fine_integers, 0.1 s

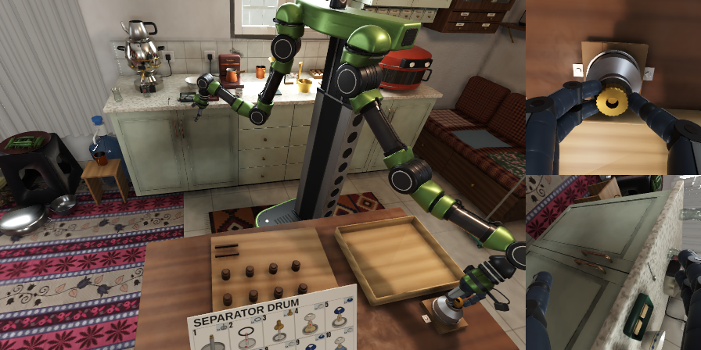R 445 -648 152, 50 -60 -62, 40 -47 79, 126, tips 0 -75 146, 12 74 147, -12 74 147. L 101 843 106, -1 1 -100, 94 -34 -1, 26, tips 0 22 145, 12 -20 146, -12 -21 146. Base. Camera 862 849 902, -43 -64 -64, -86 51 6
44479,-64770,15154,21233,7810,3712,12610,0,-7487,14558,1152,7368,14672,-1151,7368,14672,10091,84275,10628,-25656,-17913,11,2557,0,2205,14485,1152,-2039,14619,-1152,-2086,14598,0,0,0

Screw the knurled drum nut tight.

44484,-64769,15152,21242,7815,3699,12610,0,-7483,14560,1151,7361,14675,-1152,7361,14675,10123,84058,10752,-28546,-13234,64,1084,0,1319,14207,1151,-1387,14437,-1152,-1457,14399,-1,1,1
